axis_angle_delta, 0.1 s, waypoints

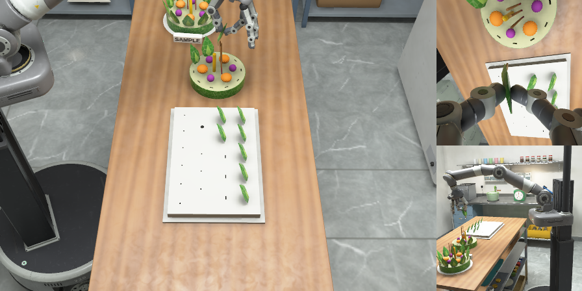R 697 -135 291, -28 -3 -96, 76 -62 -20, 3, tips 0 -16 175, 30 97 176, 0 10 178, -30 97 176. Base. Camera 183 -1234 1293, 25 55 -80, 92 -40 1

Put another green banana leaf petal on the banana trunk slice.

position: 1.5 3.2 0.2; rotation: -0.02 0.00 1.00 19.1; gripper: 0.0; thumb: 0.0 0.7 -0.3; index: 0.0 0.0 0.0; middle: 0.0 -1.0 -0.4; ring: 0.0 0.0 0.0
